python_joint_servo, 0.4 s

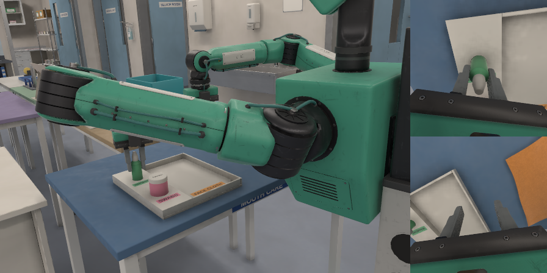R joints 107 21 -97 94 -75 88 -85, 573 -28 970, 0 0 -100, -39 -92 0, 56. L joints 113 44 -117 101 104 -76 28, 596 241 892, 0 -1 -100, -41 -91 1, 30. Torso joints 519. Base. Camera -274 785 1298, 68 -66 -31, -71 -70 -6
right.servo_j([1.861, 0.369, -1.685, 1.648, -1.310, 1.541, -1.482])
right.gripper.move(0.056)
left.servo_j([1.964, 0.761, -2.048, 1.763, 1.814, -1.319, 0.486])
left.gripper.move(0.030)
torso.move(0.519)
base.move(0.000, 0.000, 0.000)

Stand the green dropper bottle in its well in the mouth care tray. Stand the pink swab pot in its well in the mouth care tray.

left.servo_j([1.956, 0.761, -2.050, 1.764, 1.806, -1.310, 0.488])
left.gripper.move(0.023)
